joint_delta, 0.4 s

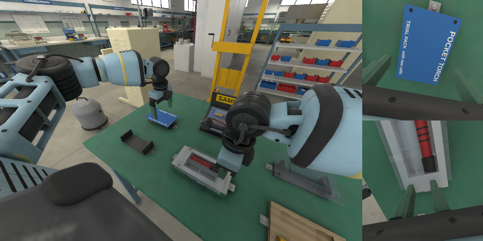R joints 135 8 -98 99 -77 82 -1, 432 36 924, 0 0 -100, 100 1 0, 28. L joints -40 129 67 79 103 -85 -64, 583 390 922, -1 0 -100, 100 1 -1, 110. Torso joints 358. Base. Camera 204 45 1269, 66 41 -63, 53 -85 0

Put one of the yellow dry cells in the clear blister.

R516654488675490493518500 B500500500
